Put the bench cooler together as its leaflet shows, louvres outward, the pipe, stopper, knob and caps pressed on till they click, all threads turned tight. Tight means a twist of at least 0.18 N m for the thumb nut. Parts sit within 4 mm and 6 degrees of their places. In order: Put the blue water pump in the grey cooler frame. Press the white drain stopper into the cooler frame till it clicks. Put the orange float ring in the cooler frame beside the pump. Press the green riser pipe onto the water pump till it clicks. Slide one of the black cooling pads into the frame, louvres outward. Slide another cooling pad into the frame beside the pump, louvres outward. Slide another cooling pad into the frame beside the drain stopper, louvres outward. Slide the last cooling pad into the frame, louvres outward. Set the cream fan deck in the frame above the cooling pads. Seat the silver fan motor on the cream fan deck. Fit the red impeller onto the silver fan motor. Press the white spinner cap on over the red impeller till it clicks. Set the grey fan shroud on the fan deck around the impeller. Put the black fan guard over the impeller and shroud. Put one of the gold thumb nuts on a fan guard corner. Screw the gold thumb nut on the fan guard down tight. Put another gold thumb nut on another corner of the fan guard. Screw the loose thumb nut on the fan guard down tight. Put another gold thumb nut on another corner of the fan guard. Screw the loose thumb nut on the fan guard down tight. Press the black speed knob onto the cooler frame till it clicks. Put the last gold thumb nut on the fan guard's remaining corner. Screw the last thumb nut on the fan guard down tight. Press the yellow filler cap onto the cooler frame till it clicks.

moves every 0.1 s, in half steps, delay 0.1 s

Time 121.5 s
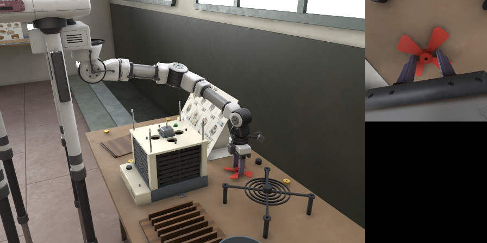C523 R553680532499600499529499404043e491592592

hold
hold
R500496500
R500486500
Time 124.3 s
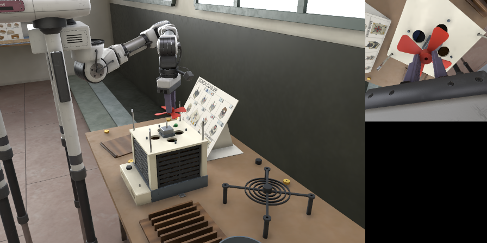C523 R484609525500600500466500406025e477550614

R492520496
R499514498
R500506500
hold
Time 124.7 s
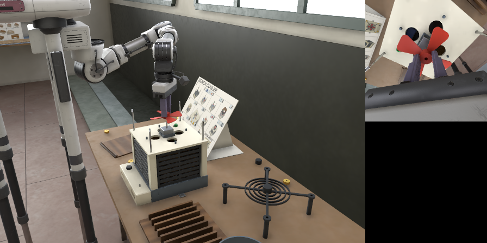C523 R482612524499600500466500406025e478551613

hold
R502506499
R500512497
R500516497
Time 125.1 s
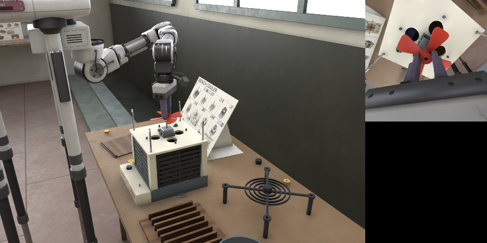C523 R482614523500600500466500406025e478551613

R500518500
R500520500
R500520500
R500524500
